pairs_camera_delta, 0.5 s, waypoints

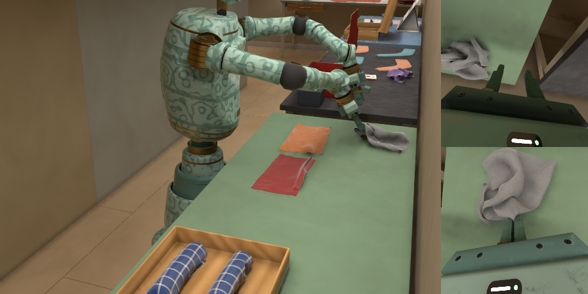R 541 -76 1922, 51 81 30, -5 38 -93, 2. L 586 -194 2081, 35 91 22, 37 -35 86, 44. Base. Camera 1512, 0 -93 -38

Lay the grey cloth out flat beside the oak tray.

R: position x=-26 y=+1 z=-29 rotation rx=+0.1 ry=-0.3 rz=+5.3 grip=-2 | L: position x=+7 y=+31 z=-22 rotation rx=-0.1 ry=+0.1 rz=-0.1 | base forward=+0 left=+0 turn_left=+0.0
